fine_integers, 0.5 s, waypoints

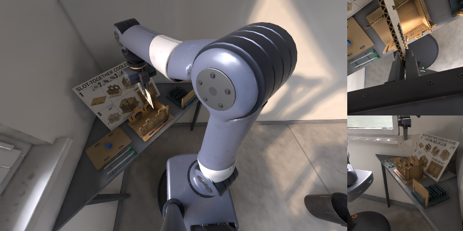R 401 256 1095, -1 -1 -100, 52 -86 1, 6. Base. Camera 10 151 1486, 54 -3 -84, -5 -100 0
40115,25597,109488,30174,8403,-156,559,0,0,0

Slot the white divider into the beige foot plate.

39697,26274,95474,29126,11652,17,41,-4,6,-1
